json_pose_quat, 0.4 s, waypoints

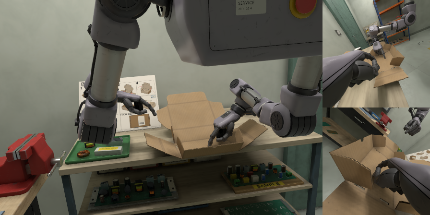R 423 -133 855, 0 7 -100, 3 100 7, 0, tips 32 78 94, 27 111 121, 5 40 64, -11 37 59, -27 36 54. L 450 202 994, -20 -25 -95, -16 96 -22, 0, tips 33 -78 95, 26 -110 121, 5 -40 64, -11 -37 59, -27 -36 54. Base. Camera -448 237 1268, 96 -13 -25, -16 -98 -8
{"right": {"position": [0.423, -0.133, 0.855], "rotation": [0.001, -0.016, -0.999, -0.036], "gripper": 0.000, "thumb": [0.032, 0.078, 0.094], "index": [0.027, 0.111, 0.121], "middle": [0.005, 0.040, 0.064], "ring": [-0.011, 0.037, 0.059], "little": [-0.027, 0.036, 0.054]}, "left": {"position": [0.450, 0.202, 0.994], "rotation": [0.109, 0.068, -0.985, 0.118], "gripper": 0.000, "thumb": [0.033, -0.078, 0.095], "index": [0.026, -0.110, 0.121], "middle": [0.005, -0.040, 0.064], "ring": [-0.011, -0.037, 0.059], "little": [-0.027, -0.036, 0.054]}, "base": [0.000, 0.000, 0.000]}

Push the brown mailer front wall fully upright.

{"right": {"position": [0.417, -0.135, 0.844], "rotation": [0.001, -0.020, -1.000, -0.009], "thumb": [0.033, 0.078, 0.095], "index": [0.024, 0.089, 0.127], "little": [-0.027, 0.036, 0.055]}, "left": {"position": [0.448, 0.203, 0.993], "rotation": [0.114, 0.064, -0.985, 0.111], "thumb": [0.034, -0.079, 0.095], "index": [0.027, -0.112, 0.120], "middle": [0.005, -0.040, 0.066], "ring": [-0.011, -0.037, 0.060], "little": [-0.026, -0.036, 0.055]}, "base": [0.000, 0.000, 0.001]}
